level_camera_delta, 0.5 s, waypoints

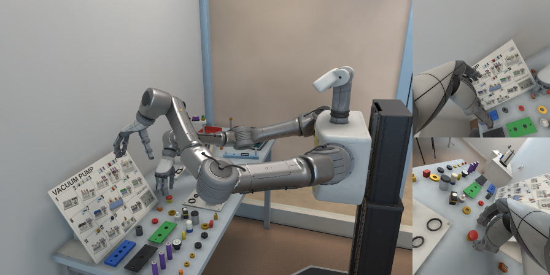R -208 739 1275, 0 100 0, -38 0 -93, 44, tips 14 20 134, 26 80 136, 7 80 135, -11 43 71. L -276 471 1078, 0 100 0, 95 0 -31, 104, tips 9 10 133, 25 -112 135, 6 -113 135, -11 -113 131. Base. Camera 1583, -2 36 93, 100 5 0

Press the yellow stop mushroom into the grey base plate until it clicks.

R501508502499500499498t500501500i500500500m500500500r500500501 L500500500 B500500500
